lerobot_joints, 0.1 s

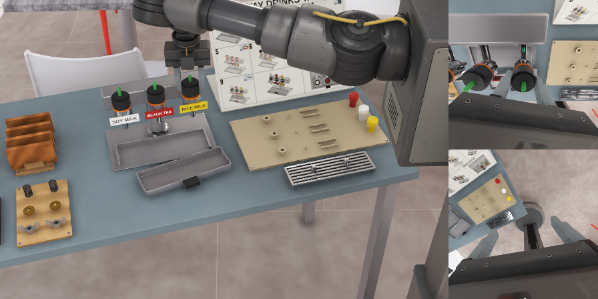R joints 146 -6 -133 103 -29 44 -158, 456 -7 447, 0 0 -100, 0 -100 0, 110. L joints 106 70 -127 89 -68 6 -70, 443 582 195, 0 0 -100, 2 -100 0, 45. Torso joints 860. Base. Camera -840 465 1131, 74 2 -67, 0 -100 -3
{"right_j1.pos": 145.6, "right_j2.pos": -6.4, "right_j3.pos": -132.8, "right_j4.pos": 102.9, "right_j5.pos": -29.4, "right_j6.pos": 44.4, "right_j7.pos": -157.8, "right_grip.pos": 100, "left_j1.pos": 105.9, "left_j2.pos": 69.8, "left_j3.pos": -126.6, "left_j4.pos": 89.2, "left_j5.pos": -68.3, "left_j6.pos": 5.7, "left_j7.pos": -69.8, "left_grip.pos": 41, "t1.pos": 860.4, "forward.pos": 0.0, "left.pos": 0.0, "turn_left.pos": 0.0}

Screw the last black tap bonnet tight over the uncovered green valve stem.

{"right_j1.pos": 145.6, "right_j2.pos": -6.5, "right_j3.pos": -132.8, "right_j4.pos": 102.7, "right_j5.pos": -29.4, "right_j6.pos": 44.5, "right_j7.pos": -157.8, "right_grip.pos": 100, "left_j1.pos": 105.8, "left_j2.pos": 69.7, "left_j3.pos": -126.8, "left_j4.pos": 89.0, "left_j5.pos": -68.0, "left_j6.pos": 5.8, "left_j7.pos": -96.4, "left_grip.pos": 32, "t1.pos": 860.1, "forward.pos": 0.1, "left.pos": 0.0, "turn_left.pos": 0.0}
